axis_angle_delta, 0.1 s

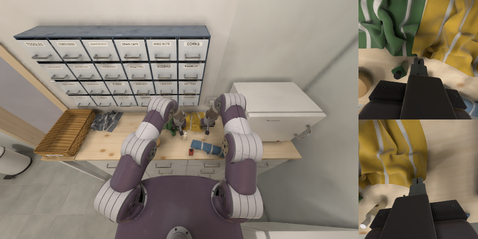R 551 -201 58, 26 0 -97, -1 -100 0, 2. L 548 0 56, 25 -1 -97, 0 -100 1, 2. Base. Head 0 52. Camera 19 -1 827, 62 0 -78, 0 -100 0

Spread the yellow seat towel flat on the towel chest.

right position: -0.1 -0.1 1.0; rotation: 0.07 -1.00 -0.01 0.6; gripper: 0.3
left position: 0.0 0.0 0.9; rotation: 0.05 -1.00 -0.05 0.8; gripper: 0.3
base: 0.0 0.0 0.0
head: 0.1 0.0
